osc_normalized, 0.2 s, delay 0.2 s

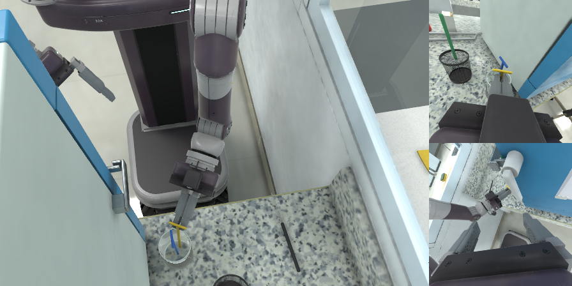R 360 -129 342, 40 55 -73, 49 -80 -33, 94. L 524 0 129, 82 -47 -34, -50 -87 0, 5. Camera 761 32 964, -44 8 -89, 17 98 0

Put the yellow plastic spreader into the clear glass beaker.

[0.000, 0.000, 0.000, 0.000, 0.000, 0.000, -1.00, -0.011, 0.006, 0.006, 0.004, 0.010, 0.000, 0.49]
